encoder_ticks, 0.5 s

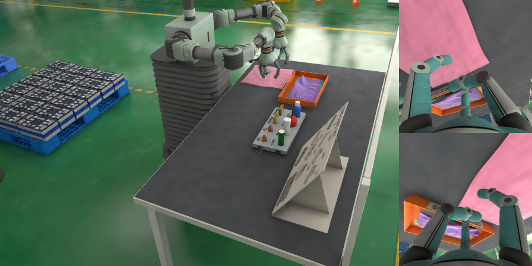R joints 91 13 -87 96 -130 114 135, 489 1 66, 7 0 -100, 0 100 0, 50, tips 0 23 116, 30 17 147, -36 20 146. L joints 94 44 -88 108 -127 111 119, 495 210 77, 9 0 -100, 0 100 0, 53, tips 0 -25 111, 32 -19 147, -35 -21 146. Torso joints 253. Base. Camera 1060 -1712 990, -43 69 -58, 88 47 -9
3085,2199,1063,3139,566,3343,3584,50,0,23,116,30,17,147,-36,20,146,3116,2545,1042,3279,608,3307,3400,53,0,-25,111,32,-19,147,-35,-21,146,253,0,0,2048

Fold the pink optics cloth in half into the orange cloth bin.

3021,2187,1056,3182,552,3332,3645,50,0,23,116,30,17,147,-36,20,147,3067,2594,1037,3350,620,3303,3424,53,0,-25,110,32,-19,147,-36,-21,146,253,0,0,2048
